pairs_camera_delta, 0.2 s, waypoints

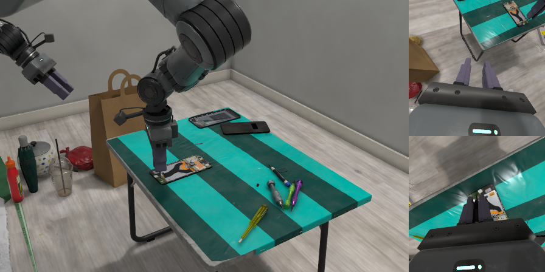R -112 71 1124, -1 88 48, -26 -46 85, 13. L -402 -129 1306, 69 66 29, -7 47 -88, 29. Base. Camera 637, 0 -88 -47

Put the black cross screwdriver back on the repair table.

R: position x=+0 y=+7 z=+3 rotation rx=-0.7 ry=+0.6 rz=+0.0 grip=-13 | L: position x=-2 y=+0 z=+0 rotation rx=+0.0 ry=+0.0 rz=+0.0 | base forward=+0 left=+0 turn_left=+0.0
